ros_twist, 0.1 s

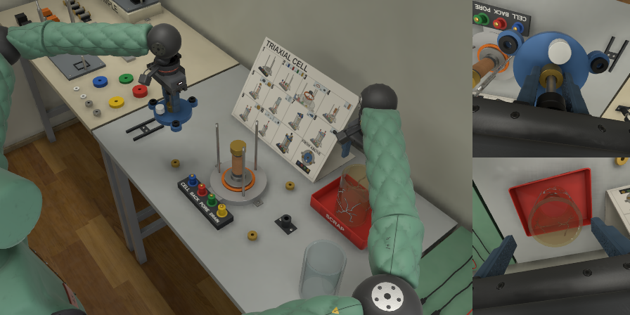R 917 -195 220, 0 -1 -100, 5 100 -1, 110. L 668 304 252, 0 0 -100, 5 100 0, 32. Base. Camera 82 -666 1151, 46 54 -71, 76 -65 -1

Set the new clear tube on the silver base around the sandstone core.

right_twist: {linear: {x: -0.181, y: -0.077, z: 0.005}, angular: {x: 0.00, y: 0.00, z: 0.00}}
right_gripper: {position: 0.110}
left_twist: {linear: {x: -0.001, y: -0.003, z: 0.001}, angular: {x: 0.00, y: 0.00, z: 0.00}}
left_gripper: {position: 0.000}
cmd_vel: {linear: {x: 0.000, y: 0.000}, angular: {z: 0.00}}
